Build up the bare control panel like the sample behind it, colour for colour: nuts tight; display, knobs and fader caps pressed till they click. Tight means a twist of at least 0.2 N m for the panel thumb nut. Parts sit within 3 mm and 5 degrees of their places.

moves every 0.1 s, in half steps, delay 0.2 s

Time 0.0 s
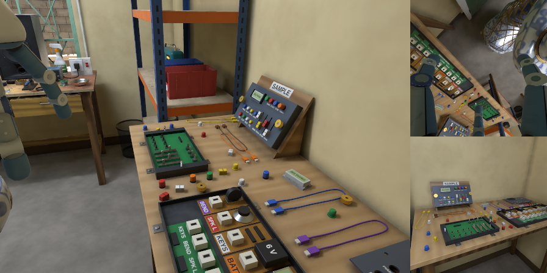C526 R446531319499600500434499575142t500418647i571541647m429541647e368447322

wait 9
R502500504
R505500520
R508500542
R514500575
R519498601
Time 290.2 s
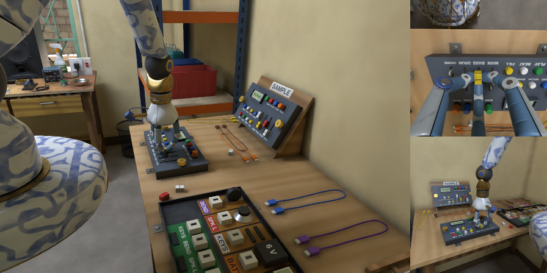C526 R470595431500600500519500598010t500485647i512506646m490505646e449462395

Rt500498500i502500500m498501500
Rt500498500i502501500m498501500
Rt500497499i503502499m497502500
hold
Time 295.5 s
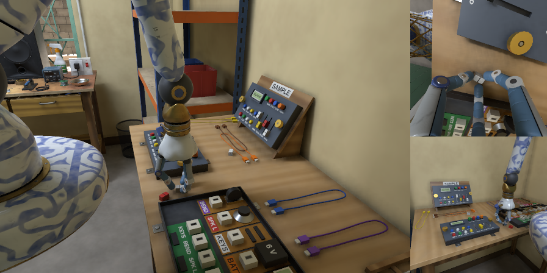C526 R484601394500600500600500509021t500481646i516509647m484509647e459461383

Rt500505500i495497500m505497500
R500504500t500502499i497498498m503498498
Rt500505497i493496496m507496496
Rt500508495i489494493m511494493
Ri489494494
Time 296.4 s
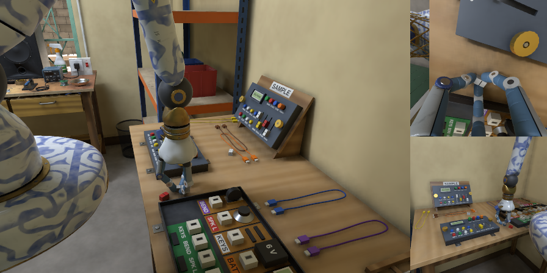C526 R484602393500600500600500510011t500487646i512507646m488506646e461462383

R464434562500484500500
R450458590498480501500
R444488600498478501500
R455510580500478500500
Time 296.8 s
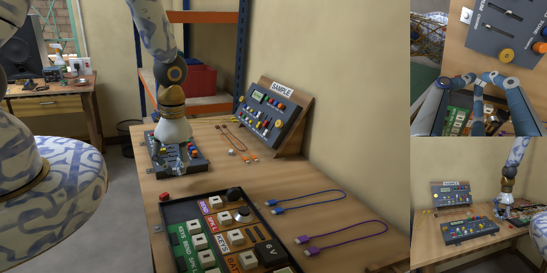C526 R480590400500600501599500516011t500486646i513507646m488506646e449454383

R471520548500480500500
R486514524503488501500
hold
hold
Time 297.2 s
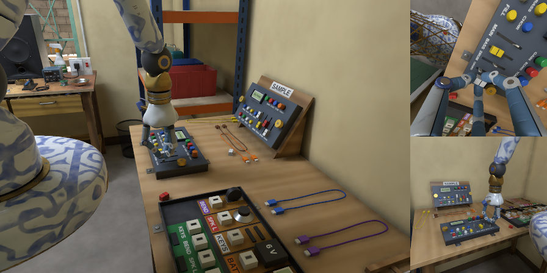C526 R471590417500600499595500531011t500486646i513507646m488506646e442456392

R499500498500500500500
hold
hold
R499502498i489495495m510496495
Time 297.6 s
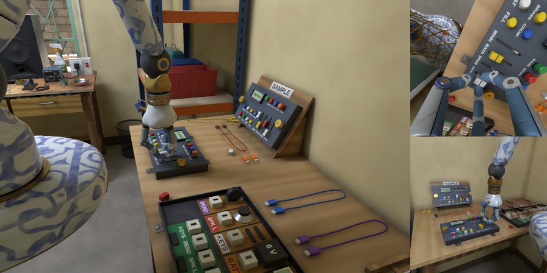C526 R471591418500600500594500533011t500486646i513507646m488506646e442457392

R499506498
R499508498
R499508498
R500510500
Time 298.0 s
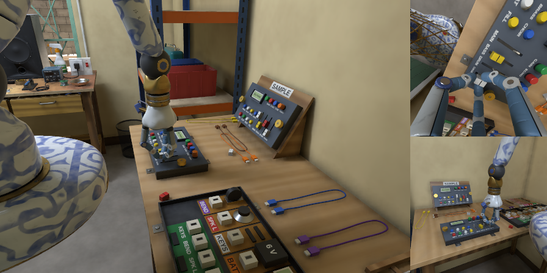C526 R470592418500600500594500533011t500486646i513507646m488507646e443457392

R502510499
R502506499
hold
hold
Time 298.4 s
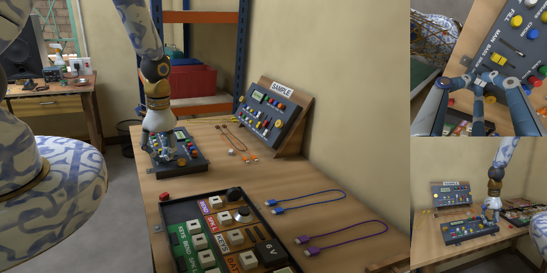C526 R471594418500600500594500533011t500486646i513507646m488507646e444458393

R500504500
R500506500t500505498i491497496m508497497
R500504500t500502500i497499499m503499499
Rt500499500i501500500m499500500
Rt500499500i501500500m499500500
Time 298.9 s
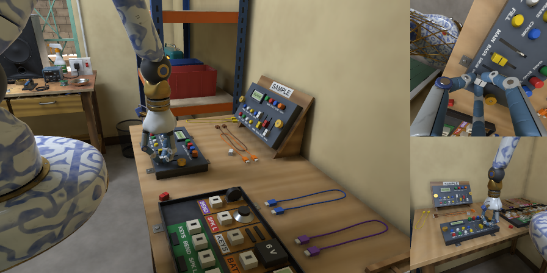C526 R471595418500600500594500533012t500486646i513507646m488507646e444459394

Rt500498499i502501499m499501499
Rt500498499m499501499
Ri502501500
Rm499501500
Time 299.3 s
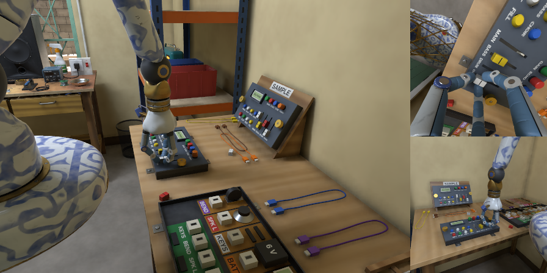C526 R471595418500600500594500533016t500484646i514508646m486507646e444459394

R500498500t500499501m498501501
R500490500t500499501i501501500
R500482500t500499501
R504478500m499501500
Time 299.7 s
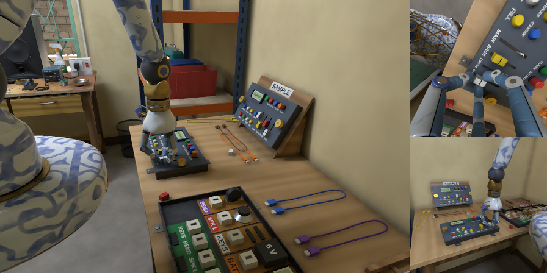C526 R471595418500600500594500533019t500483646i516508646m485508646e444459394

R509480500t500502500i498499500m502499500
R505486502t500504500i496498500m504498500
R503492501t500504500
R500496500t500504500i496498500m504498500
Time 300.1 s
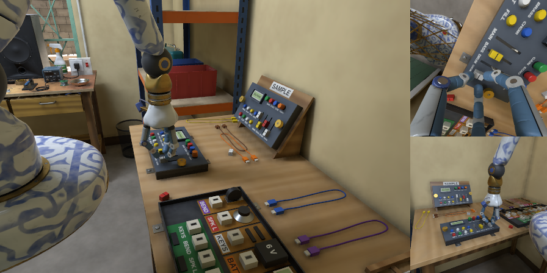C526 R472591418500600500594500533019t500483646i516509646m485509646e443457392

R500498500t500504500i496498500m504498500
Rt500504500i496498500m504498500
Rt500504500i496498500m504498500
Rt500504500i496498500m504497500
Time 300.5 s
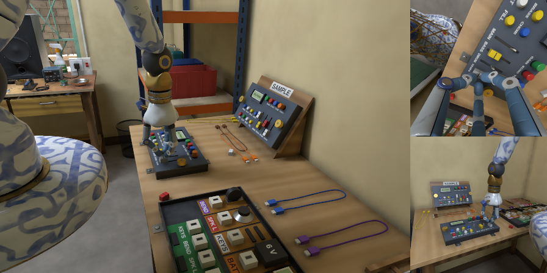C526 R472590418500600500594500533008t500488646i511506646m489506647e442456391

Rt500504500i496498500m505497500
Rt500504500i496498500
R500506500t500502499i497498499m503498498
R500512500t500505498i494497497m506496496
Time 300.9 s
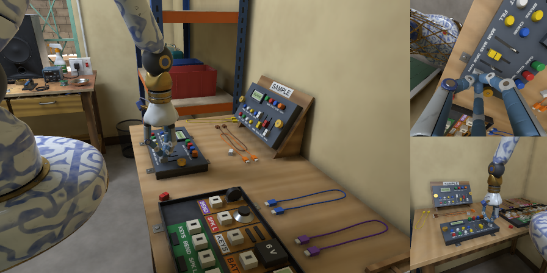C526 R472590418500600500594500533001t500492647i508504647m493504648e442456391

R500512500m507496496
R500510500i494497497
R500510500500508500500t500507497i491495495m510494495
R500510500500516500500t500510495i488493492m513492492
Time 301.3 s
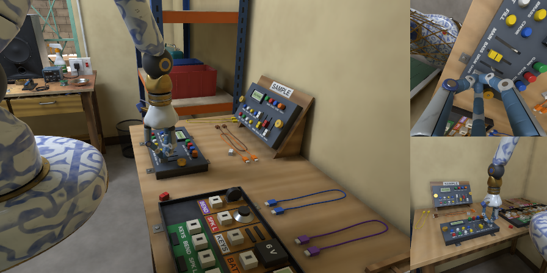C526 R472591418500600500594500533000t500493647i507504647m494504647e443457392

R500514500500512500500
R500518500
R500522500i488493493
R501524502
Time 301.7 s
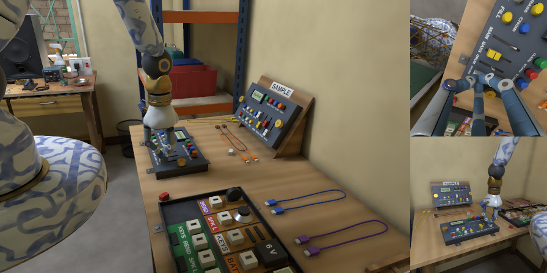C526 R472592418500600500597500526000t500494647i506504646m495503647e443457393

hold
hold
R501510502e498506510
R503498503m512493493
R514488507t500504497i494496495m507496495
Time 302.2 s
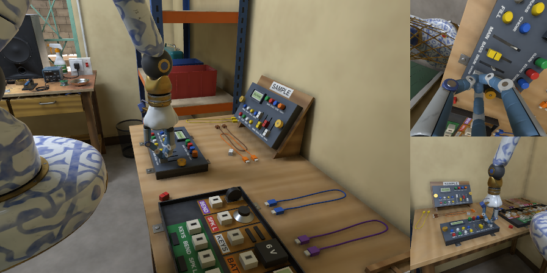C526 R471592418500600500597500526000t500494646i506504646m494504646e443457393

R530480513500496500500t500495499i503502498m497502498
R558484527500476500500t500488500i509505500m490505500
R587494542500454500500i509506501m490506501
R604500552500444500500
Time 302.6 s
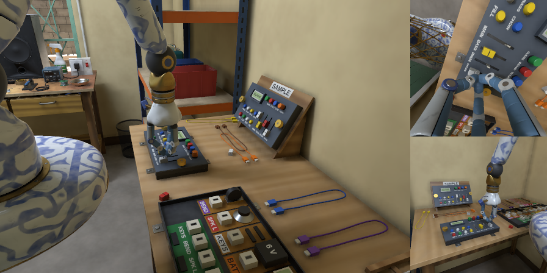C526 R475589419500600500596500527000t500492646i507504646m494504646e442457393

R610500556499442498500
R612498555501442497500i502501500
R611500553502444499500i501500500
R606508551502444499500
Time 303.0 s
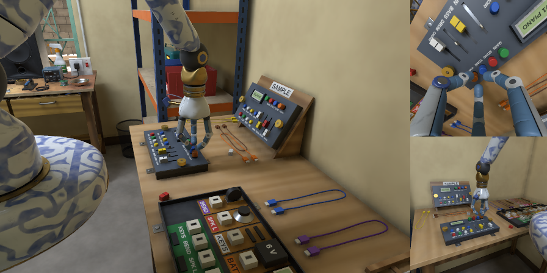C526 R496589430500600499579501561021t500482647i515509647m484509647e455466395

R593516546502442499500
R557530529501442497500
R522538510501448497500
R502524504501468497500
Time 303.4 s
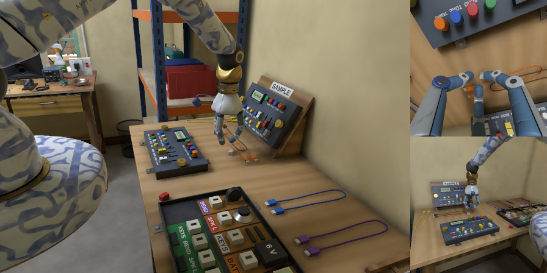C526 R519590441499600499546501589022t500481647i516509647m484510647e469482397

R498508501
R500500500502498499500
R500500500
hold
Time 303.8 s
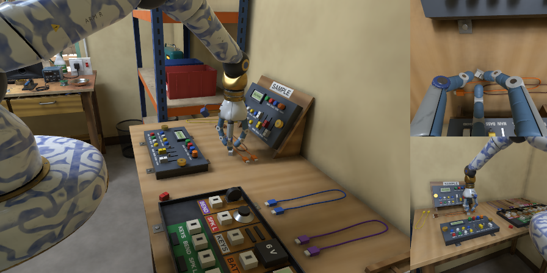C526 R521596442500600499522501598022t500481647i516509647m484510647e472487397

R498502501
R501512502
R501524502500498500500
R501530502
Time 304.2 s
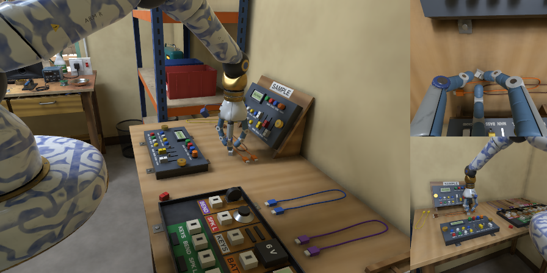C526 R521596443500600500521500598022t500481647i516509647m484510647e472487397

R500530500t500503500i498499500m503498500
R500518500t500505500i496497500m505497500
Rt500505500i496497500m505497500
Rt500505500i495497500m505497500
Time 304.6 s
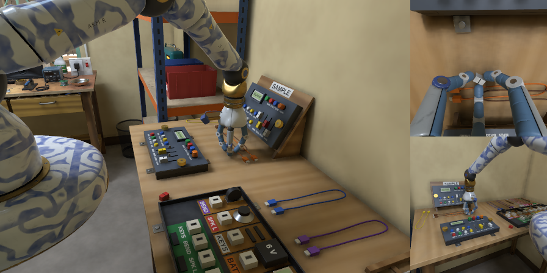C526 R522602443500600500520500598021t500482647i516509647m484509647e474491398

Rt500501499i498499499m503498499
Rt500504497i494497496m507496496
Rt500507496i490495494m511494494
Rt500509496i488494494m512494493
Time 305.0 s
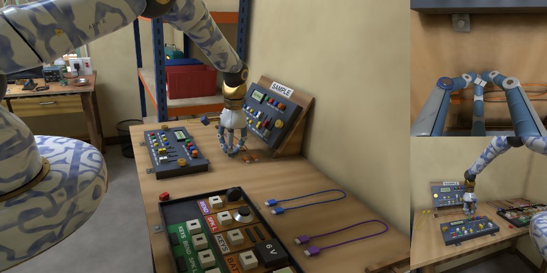C526 R522602443500600500521500598013t500486647i513507648m487507648e474491398

R500498500
R500480500t500507497
R496458500500502500500
R475436498500518500500
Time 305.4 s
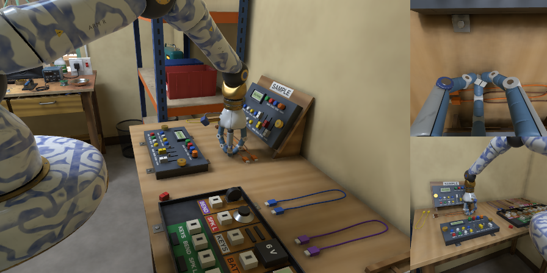C526 R522602443500600500521500598011t500487646i513507646m488507646e474492398

R450428496500536500500
R415452492501548502500
R387484492499554503500
R377498489499556503500e420444516
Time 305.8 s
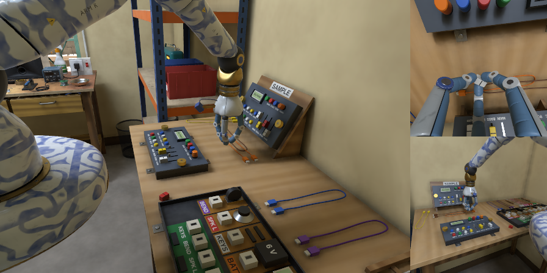C526 R516590443501600500534500594011t500487646i512507646m488507646e468480397

R375500490498556501500e417450515
R380500490498556501500e424458512
R390502490499556503500e432468511
R422510491499556503500
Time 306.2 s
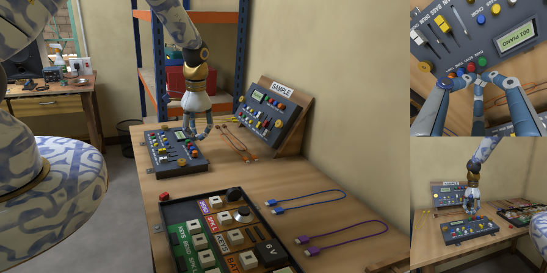C526 R490588440501600500569499572011t500487646i512507646m488507646e451467399

R455518496501552502500
R480514500501532502500
hold
hold
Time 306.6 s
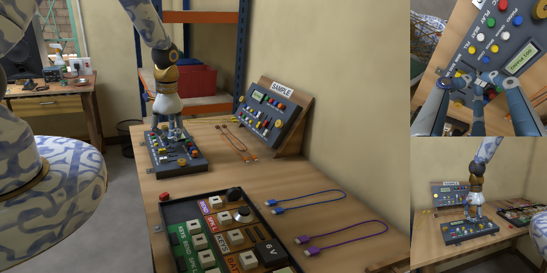C526 R473590439500600500593500538011t500487646i512507646m488507646e440463402

R502500499500500500500
hold
R499504498500504500500
R499506498500506500500
R500508500
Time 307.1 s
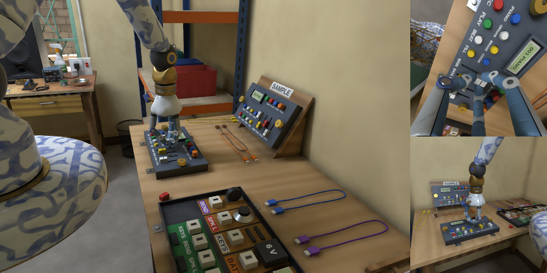C526 R472591439500600500594500533011t500487646i512507646m488507646e440463402

R500508500
R502510499
R500510500
R500506500
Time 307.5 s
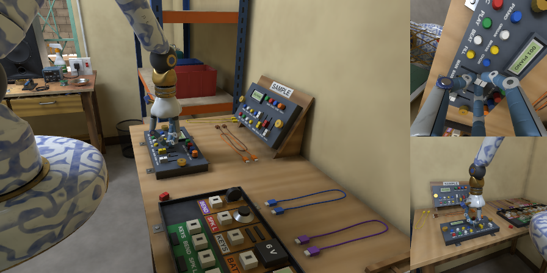C526 R472593439500600500595500530011t500487646i512507646m488507646e440464403

hold
hold
hold
R500504500
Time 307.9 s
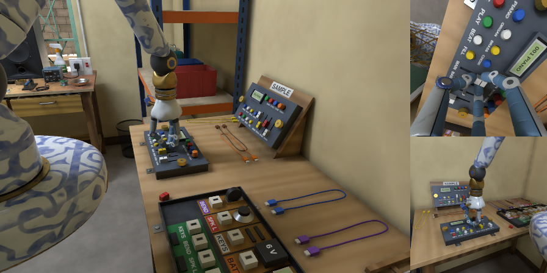C526 R472594439500600500595500531011t500487646i512507646m488507646e441465404

R500508500t500505498i491496496m509496496
Rt500502500i497499499m503499499
Rt500499500i501500500m499500500
Ri501501500m499501500
Rt500498499i501501499m499501499
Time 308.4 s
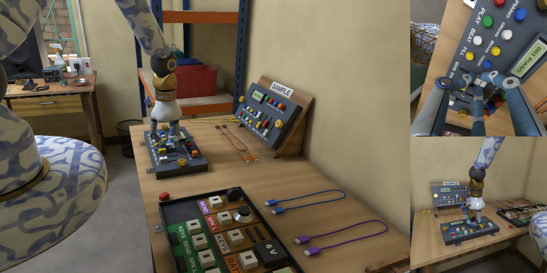C526 R472595439500600500595500531012t500487646i513507647m488507647e441466404

Rt500498500i502501500m498501500
Rt500497500i503502500m497502500
hold
Rt500498500i501501500
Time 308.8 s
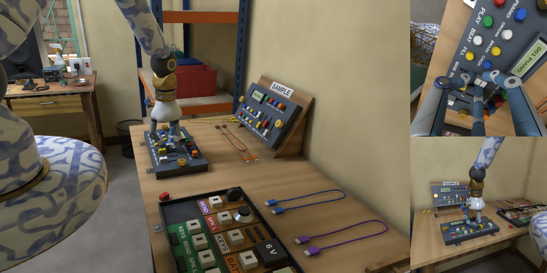C526 R472595439500600500595500531016t500484646i515508646m486508646e441466404

hold
R500498500t500499500
R500490500
R500482500
R504478500
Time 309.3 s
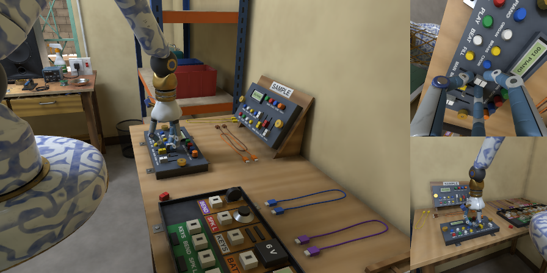C526 R472595439500600500595500531021t500482646i517509647m484509647e441466404

R508480503t500502500i497499500m503499500
R507486501t500504500i496498500m505498500
R503492501i496498500
Rt500504500i495498500m505497500
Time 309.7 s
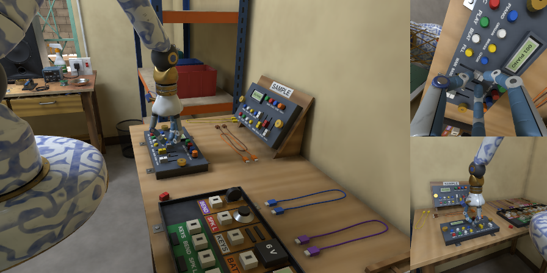C526 R473591439500600500595500531019t500483646i516509647m485509647e440464402

R500498500t500504500i495498500m505497500
Rt500504501i495498500m505497500
Rt500504501i495497500m505497500
Rt500505500i495497500m505497500
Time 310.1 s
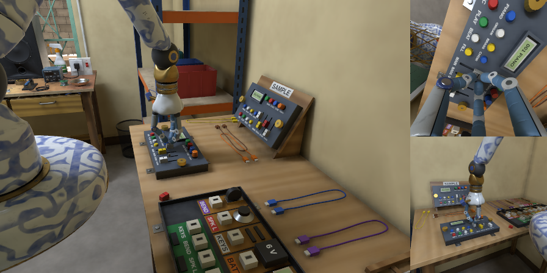C526 R474590439500600500595500531007t500488646i510506647m491506647e440463402

Rt500506500i495497500
R500506500t500503499i496498498m504497498
R500512500t500505497i493496496m507496496
R500516500t500506497m508495496
